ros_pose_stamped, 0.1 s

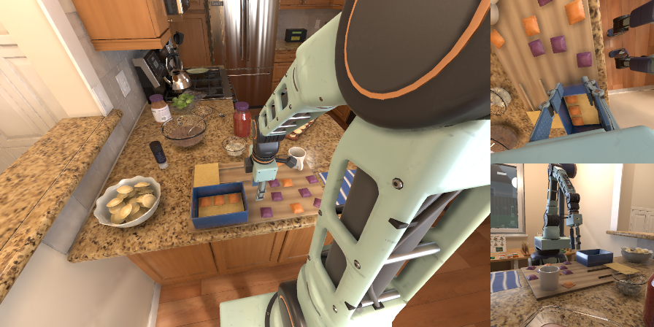R 403 13 1041, 16 1 -99, -99 -2 -16, 47. Base. Camera 2 122 1553, 72 -12 -68, -16 -99 0
pose: {position: {x: 0.4033, y: 0.0131, z: 1.0413}, orientation: {x: -0.712, y: 0.698, z: -0.053, w: 0.062}}
gripper: {position: 0.0473}
base: {forward: 0.0000, left: 0.0000, turn_left: 0.000}

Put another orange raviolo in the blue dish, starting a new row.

pose: {position: {x: 0.3928, y: -0.0389, z: 1.0283}, orientation: {x: -0.719, y: 0.693, z: -0.036, w: 0.040}}
gripper: {position: 0.0562}
base: {forward: 0.0000, left: -0.0001, turn_left: 0.000}
